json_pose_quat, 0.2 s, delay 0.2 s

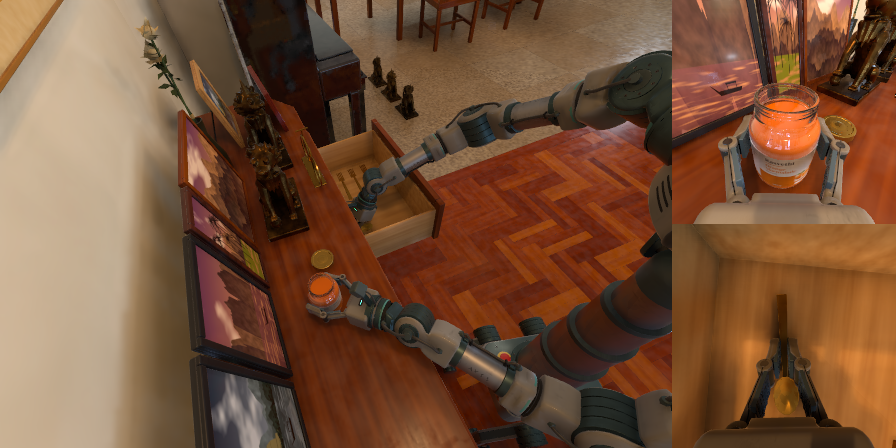R 552 -454 20, 44 15 -89, 35 -94 1, 8. L 654 -136 249, 83 -54 -14, -55 -84 1, 69. Base. Camera 573 193 897, 2 -62 -78, -98 13 -13
{"right": {"position": [0.552, -0.454, 0.020], "rotation": [0.036, -0.955, -0.174, -0.236], "gripper": 0.008}, "left": {"position": [0.654, -0.136, 0.249], "rotation": [0.190, 0.724, -0.212, 0.629], "gripper": 0.069}, "base": [0.000, 0.000, 0.000]}

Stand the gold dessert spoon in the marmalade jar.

{"right": {"position": [0.512, -0.463, 0.023], "rotation": [0.069, -0.924, -0.299, -0.230], "gripper": 0.000}, "left": {"position": [0.654, -0.137, 0.249], "rotation": [0.190, 0.724, -0.212, 0.628], "gripper": 0.060}}
